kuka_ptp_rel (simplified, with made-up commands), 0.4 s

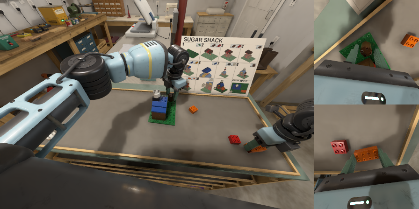R joints 116 74 -97 125 -94 84 35, 396 -344 26, 0 0 -100, 28 -96 0, 63. L joints 117 2 -97 55 -85 86 9, 603 8 50, 0 1 -100, -70 -71 -1, 45. Torso joints 418. Base. Head 10 49. Camera 185 13 443, 65 11 -75, 17 -99 0

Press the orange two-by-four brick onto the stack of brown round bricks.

R: PTP_REL {A1 2.43, A2 -0.22, A3 2.70, A4 0.24, A5 3.41, A6 3.72, A7 0.97}
R: GRIP(52.8)
L: PTP_REL {A1 2.37, A2 0.37, A3 1.22, A4 0.33, A5 1.17, A6 2.41, A7 -0.04}
